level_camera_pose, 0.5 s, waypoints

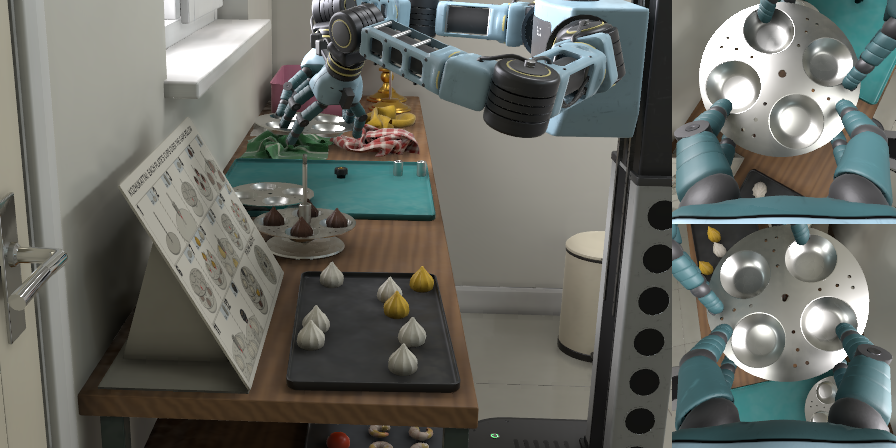R -32 342 1750, -14 82 -55, -97 0 25, 108, tips 18 -62 131, 19 62 131, -19 62 131, -19 -62 131. L -21 341 1644, -25 82 51, 90 0 44, 108, tips 19 62 131, 19 -62 131, -19 -62 132, -19 62 131. Base. Camera 564, 0 30 95, 100 -1 0
R492586688486582445403500525108t500500500i500500500m500500500r500500500 L495585661475582551590500544108t500500500i500500500m500500500r500500500 B500500500

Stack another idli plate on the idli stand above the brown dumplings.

R492585687486582445403500525108t500500499m500494501r500503501 L495585662475582552590500543108m500506502r500498501 B500505500
